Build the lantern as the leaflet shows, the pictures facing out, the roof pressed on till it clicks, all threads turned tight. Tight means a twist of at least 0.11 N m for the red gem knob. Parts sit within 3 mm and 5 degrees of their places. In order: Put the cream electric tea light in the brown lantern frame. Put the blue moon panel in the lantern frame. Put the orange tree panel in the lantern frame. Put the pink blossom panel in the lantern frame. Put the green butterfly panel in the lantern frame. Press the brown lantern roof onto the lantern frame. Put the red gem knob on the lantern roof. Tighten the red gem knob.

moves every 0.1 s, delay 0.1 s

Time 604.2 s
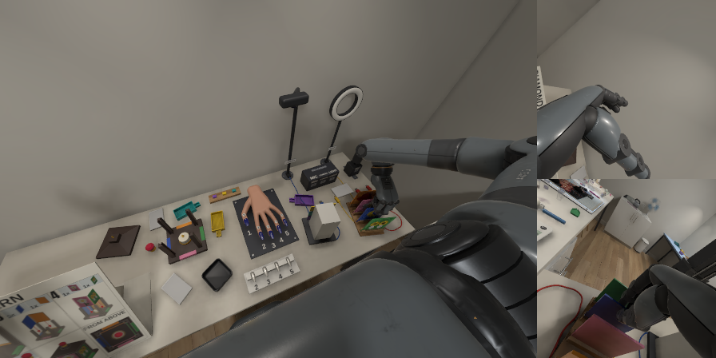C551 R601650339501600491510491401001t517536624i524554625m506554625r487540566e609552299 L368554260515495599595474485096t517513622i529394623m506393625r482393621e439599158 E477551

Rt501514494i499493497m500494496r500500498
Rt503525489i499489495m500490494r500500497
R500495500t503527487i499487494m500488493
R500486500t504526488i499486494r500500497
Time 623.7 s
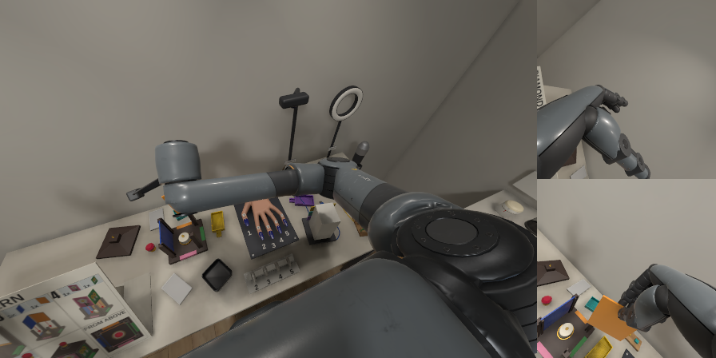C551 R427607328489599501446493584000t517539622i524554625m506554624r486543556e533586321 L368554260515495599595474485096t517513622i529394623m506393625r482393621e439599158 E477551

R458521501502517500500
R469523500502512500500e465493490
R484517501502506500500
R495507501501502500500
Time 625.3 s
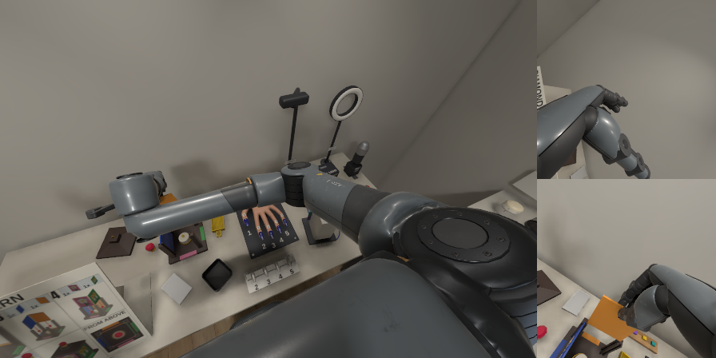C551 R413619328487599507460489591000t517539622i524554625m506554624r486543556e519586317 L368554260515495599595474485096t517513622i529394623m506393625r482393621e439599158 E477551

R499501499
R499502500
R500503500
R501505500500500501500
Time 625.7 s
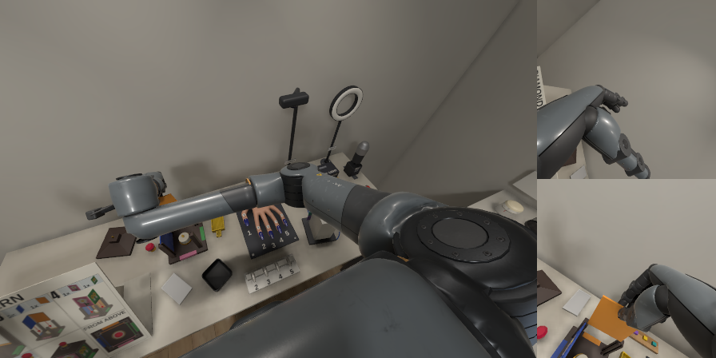C551 R412620328487599507460488591000t517539622i524554625m506554624r486543556e518586316 L368554260515495599595474485096t517513622i529394623m506393625r482393621e439599158 E477551

R504507502499500503500
R508509503498500506500
R507507502498500505500
R504503501
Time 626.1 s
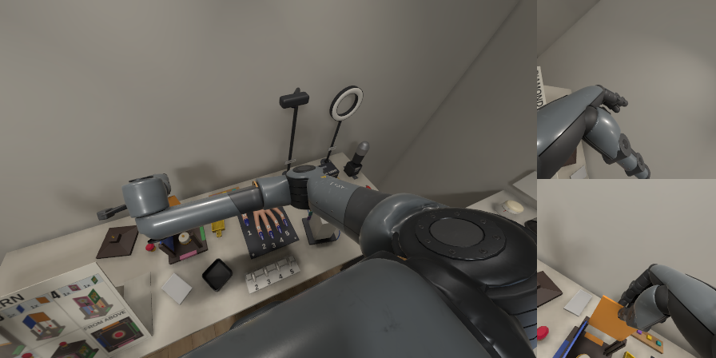C551 R414623329481598505461488591000t517539623i524554625m506554624r486543556e523589316 L368554260515495599595474485096t517513622i529394623m506393625r482393621e439599158 E477551

R501500500500500501500
hold
R499500500
R500507500
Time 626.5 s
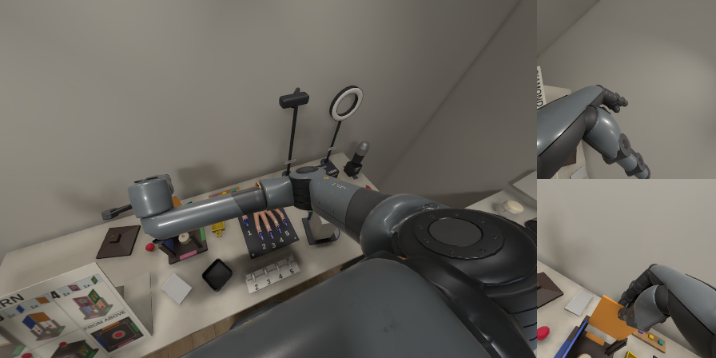C551 R414623329480598505461488591000t517539622i524554625m506554624r486543556e524589317 L368554260515495599595474485096t517513622i529394623m506393625r482393621e439599158 E477551

R501517500
R501525500e502505497
R500529500
R500531500
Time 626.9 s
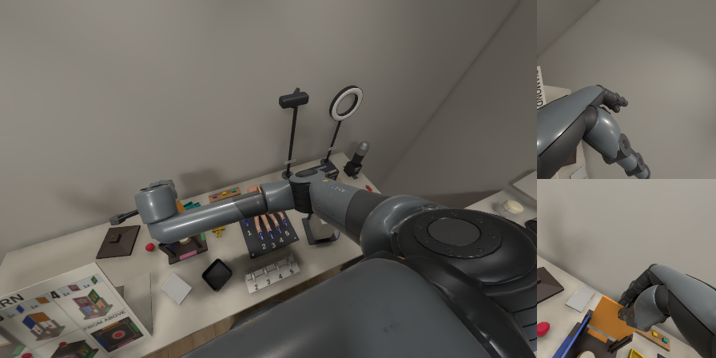C551 R414633329480598505461488591000t517539622i524554625m506554624r486543556e524592315 L368554260515495599595474485096t517513622i529394623m506393625r482393621e439599158 E477551

R500531500
R501527500
R500520500
R500515500
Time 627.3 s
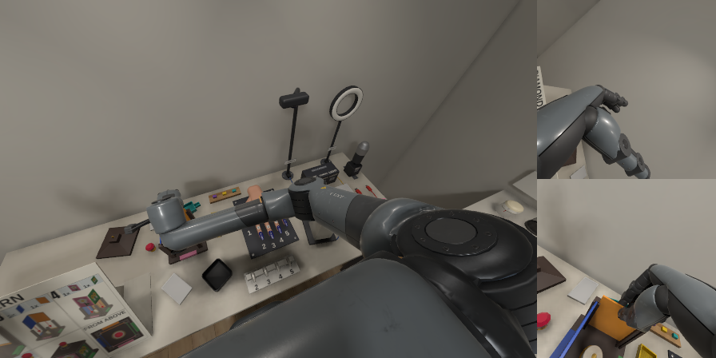C551 R414644329480598505461488591000t517539622i524554625m506554624r486543556e524595312 L368554260515495599595474485096t517513622i529394623m506393625r482393621e439599158 E477551

R500510500e499500500
R501506500
hold
hold
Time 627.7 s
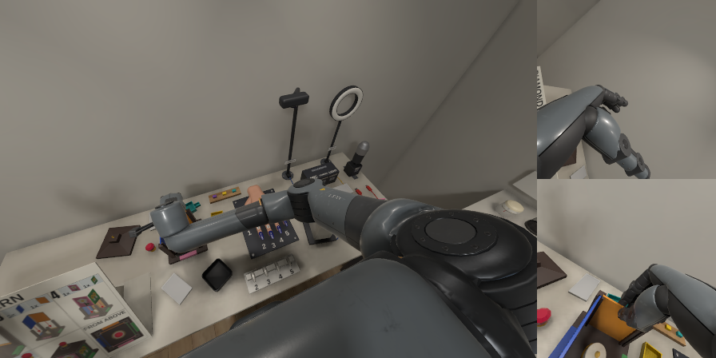C551 R414647329480598505461488591000t517539622i524554625m506554624r486543556e524595312 L368554260515495599595474485096t517513622i529394623m506393625r482393621e439599158 E477551

R500500500t503516494i499489496m500493497
Rt501504499i500497499m500498499
Rt500499500i500501500m500501500
R500498500t500499500i500501500m500501500
R501488500500499500500t500499500i500502500m500502500
R504476501500497500500t500498500i500502500m500502500
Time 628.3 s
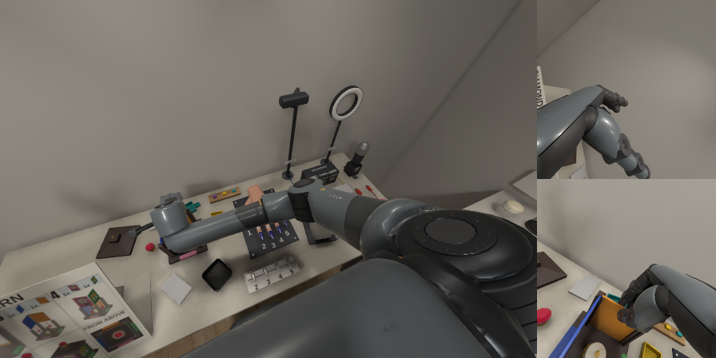C551 R414645329480598505461488591003t517537623i524556625m506556624r486543556e525595312 L368554260515495599595474485096t517513622i529394623m506393625r482393621e439599158 E477551

R515466502501488499500t500493500i501509500m500507500r500499502
R528463503501478497500t500491500i501510499m500509500r500498506e540480527
R536470504501472496500r500497507e549474528
R538480505502470495500i500504500r500498506e549471523
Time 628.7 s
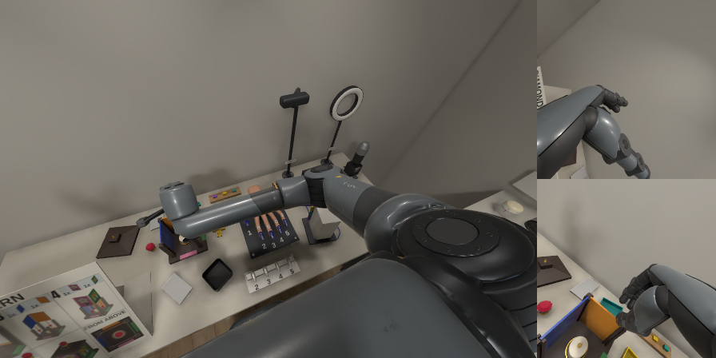C551 R425631330483598501437488577019t517529623i525565624m506564624r487541562e540587322 L368554260515495599595474485096t517513622i529394623m506393625r482393621e439599158 E477551

R538490504503469493500r500500505
R538496503504468493500
R538499502505468493500m500501500
R538500503506469494500
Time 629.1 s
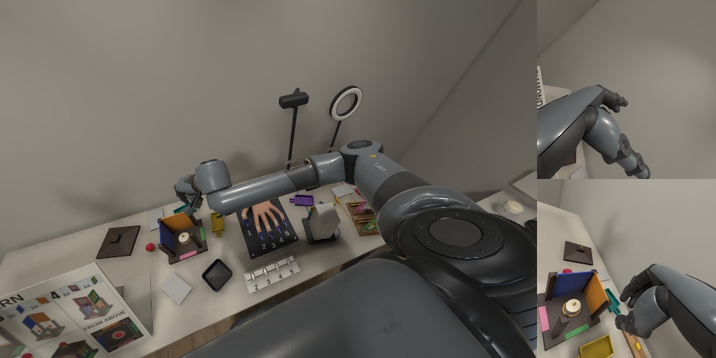C551 R441629331492600502409491540022t517528623i525567625m506566624r487541566e558575328 L368554260515495599595474485096t517513622i529394623m506393625r482393621e439599158 E477551

R539500503507469495500e531459506
R539500503507469496500
R539500503507469497500
R540500503507469497500
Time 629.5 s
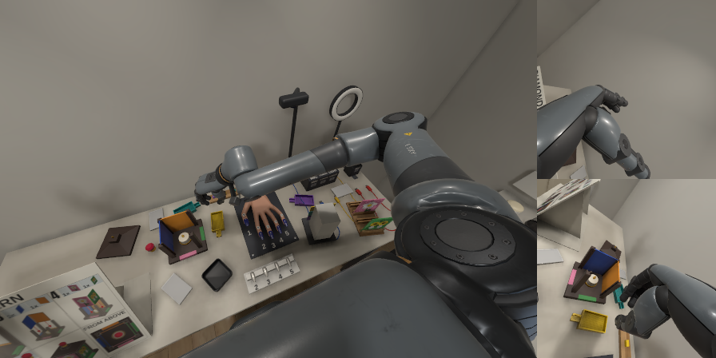C551 R458629333494599511400495494022t517527623i525567625m506566624r487541566e571557329 L368554260515495599595474485096t517513622i529394623m506393625r482393621e439599158 E477551

R540500503508469498500
R541500503508469499500
R541500503507470499500
R542500504506470499500
